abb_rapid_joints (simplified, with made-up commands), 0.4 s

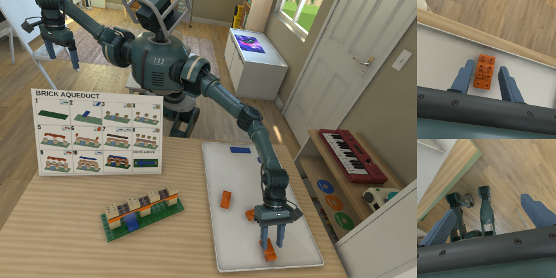R joints 148 47 -116 108 -49 98 -126, 359 -211 1074, 0 0 -100, 0 -100 0, 110. L joints 71 72 -62 45 -107 57 10, 510 752 853, 47 35 -81, 60 -80 0, 42. Torso joints 266. Base. Camera 923 599 1526, -72 -22 -66, -42 89 17
T_ROB_R: MoveAbsJ [148.5,46.8,-116.2,107.6,-48.6,97.8,-125.5], v10, fine, tool0;
T_ROB_R: g_MoveTo 110.0;
T_ROB_L: MoveAbsJ [70.7,72.1,-62.2,45.1,-106.6,57.3,9.9], v10, fine, tool0;
T_ROB_L: g_MoveTo 42.4;
Set_torso [266.2];
Set_base [0.0,0.0,0.0];

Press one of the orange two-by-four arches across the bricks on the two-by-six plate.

T_ROB_L: MoveAbsJ [68.8,71.4,-62.3,44.0,-105.7,55.2,9.7], v30, fine, tool0;
